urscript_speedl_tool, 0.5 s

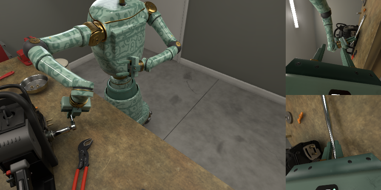R -333 603 527, -50 86 13, 83 42 36, 12. L -132 519 771, -70 -31 -64, -8 93 -36, 50. Camera 1537, -1 68 74, 100 2 0

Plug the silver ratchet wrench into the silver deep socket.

speedl(in_tool([-0.003, -0.011, 0.004, 0.00, 0.00, 0.00]), a=5) # right
rq_move(255) # right
speedl(in_tool([0.000, 0.000, 0.000, 0.00, 0.00, 0.00]), a=5) # left
rq_move(140) # left
